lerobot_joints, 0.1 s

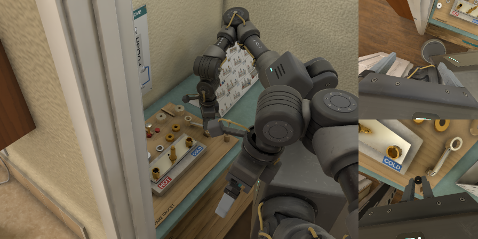R joints 107 62 -120 141 -74 -6 147, 334 -368 113, 0 0 -100, 32 -95 0, 19. L joints 14 143 67 131 -70 78 160, 196 243 554, 21 2 -98, -36 -93 -10, 110. Torso joints 754. Base. Camera 217 658 1129, 16 -70 -69, -98 -21 0
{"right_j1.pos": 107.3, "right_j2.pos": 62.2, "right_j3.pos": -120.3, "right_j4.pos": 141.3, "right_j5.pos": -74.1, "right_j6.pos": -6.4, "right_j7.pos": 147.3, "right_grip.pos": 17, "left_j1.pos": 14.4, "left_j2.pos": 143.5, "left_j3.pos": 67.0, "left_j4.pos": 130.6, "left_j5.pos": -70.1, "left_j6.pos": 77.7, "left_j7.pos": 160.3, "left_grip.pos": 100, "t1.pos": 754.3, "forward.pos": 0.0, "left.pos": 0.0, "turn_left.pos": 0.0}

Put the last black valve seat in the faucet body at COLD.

{"right_j1.pos": 107.7, "right_j2.pos": 53.5, "right_j3.pos": -119.5, "right_j4.pos": 137.7, "right_j5.pos": -71.8, "right_j6.pos": -3.9, "right_j7.pos": 149.6, "right_grip.pos": 10, "left_j1.pos": 14.5, "left_j2.pos": 143.7, "left_j3.pos": 67.0, "left_j4.pos": 130.3, "left_j5.pos": -70.2, "left_j6.pos": 77.8, "left_j7.pos": 160.0, "left_grip.pos": 100, "t1.pos": 753.1, "forward.pos": 0.0, "left.pos": 0.0, "turn_left.pos": 0.0}
